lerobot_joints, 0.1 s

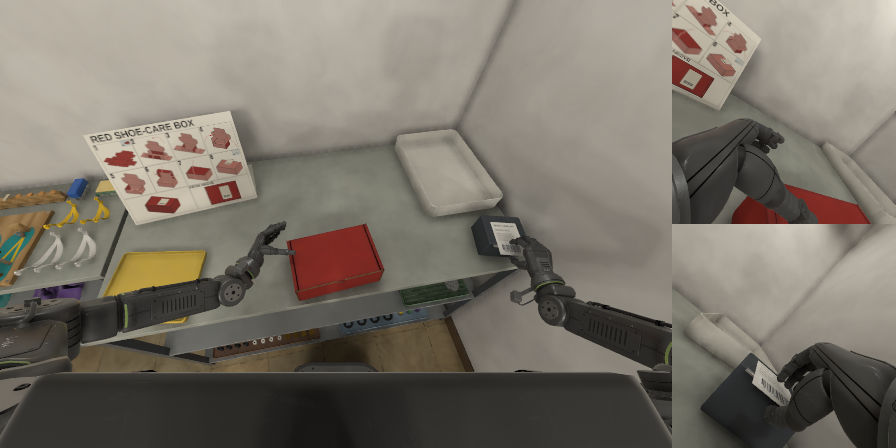R joints 10 71 -65 74 90 45 -6, 455 -516 82, 67 -6 -74, 74 -6 67, 30, tips 12 18 104, 17 61 105, 4 61 105, -10 61 103, -23 63 92. L joints 32 52 -88 93 89 39 49, 476 136 120, 37 -91 -18, -93 -37 -1, 81, tips 13 11 103, 18 -88 105, 3 -90 105, -10 -90 102, -23 -86 87. Torso joints 855. Base. Head 0 56. Camera 124 -1 713, 56 0 -83, 0 -100 0
{"right_j1.pos": 9.9, "right_j2.pos": 70.9, "right_j3.pos": -64.9, "right_j4.pos": 74.3, "right_j5.pos": 90.3, "right_j6.pos": 45.4, "right_j7.pos": -6.1, "right_grip.pos": 37, "right_thumb_x.pos": 12.3, "right_thumb_y.pos": 18.2, "right_thumb_z.pos": 104.3, "right_index_x.pos": 17.4, "right_index_y.pos": 60.9, "right_index_z.pos": 105.5, "right_middle_x.pos": 3.5, "right_middle_y.pos": 60.7, "right_middle_z.pos": 105.1, "right_ring_x.pos": -10.3, "right_ring_y.pos": 61.5, "right_ring_z.pos": 102.5, "right_little_x.pos": -22.7, "right_little_y.pos": 63.0, "right_little_z.pos": 92.1, "left_j1.pos": 31.7, "left_j2.pos": 51.7, "left_j3.pos": -87.7, "left_j4.pos": 92.9, "left_j5.pos": 89.3, "left_j6.pos": 38.8, "left_j7.pos": 49.3, "left_grip.pos": 100, "left_thumb_x.pos": 12.6, "left_thumb_y.pos": 10.6, "left_thumb_z.pos": 103.2, "left_index_x.pos": 17.9, "left_index_y.pos": -87.9, "left_index_z.pos": 104.7, "left_middle_x.pos": 3.3, "left_middle_y.pos": -89.8, "left_middle_z.pos": 105.4, "left_ring_x.pos": -10.3, "left_ring_y.pos": -90.0, "left_ring_z.pos": 101.9, "left_little_x.pos": -23.5, "left_little_y.pos": -86.4, "left_little_z.pos": 86.6, "t1.pos": 855.1, "forward.pos": 0.0, "left.pos": 0.0, "turn_left.pos": 0.0, "pan.pos": 0.0, "tilt.pos": 56.0}

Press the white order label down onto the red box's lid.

{"right_j1.pos": 9.9, "right_j2.pos": 70.9, "right_j3.pos": -64.9, "right_j4.pos": 74.3, "right_j5.pos": 90.3, "right_j6.pos": 45.4, "right_j7.pos": -6.0, "right_grip.pos": 37, "right_thumb_x.pos": 12.3, "right_thumb_y.pos": 17.8, "right_thumb_z.pos": 104.4, "right_index_x.pos": 17.4, "right_index_y.pos": 60.6, "right_index_z.pos": 104.8, "right_middle_x.pos": 3.5, "right_middle_y.pos": 60.0, "right_middle_z.pos": 104.9, "right_ring_x.pos": -10.3, "right_ring_y.pos": 61.3, "right_ring_z.pos": 102.5, "right_little_x.pos": -22.7, "right_little_y.pos": 63.3, "right_little_z.pos": 92.0, "left_j1.pos": 31.8, "left_j2.pos": 51.6, "left_j3.pos": -87.7, "left_j4.pos": 92.8, "left_j5.pos": 89.3, "left_j6.pos": 38.7, "left_j7.pos": 49.4, "left_grip.pos": 100, "left_thumb_x.pos": 12.8, "left_thumb_y.pos": 10.8, "left_thumb_z.pos": 103.8, "left_index_x.pos": 17.9, "left_index_y.pos": -89.2, "left_index_z.pos": 103.8, "left_middle_x.pos": 3.8, "left_middle_y.pos": -89.9, "left_middle_z.pos": 105.4, "left_ring_x.pos": -10.6, "left_ring_y.pos": -90.0, "left_ring_z.pos": 102.2, "left_little_x.pos": -23.3, "left_little_y.pos": -87.9, "left_little_z.pos": 86.1, "t1.pos": 855.1, "forward.pos": 0.0, "left.pos": -0.2, "turn_left.pos": 0.0, "pan.pos": 0.1, "tilt.pos": 55.9}
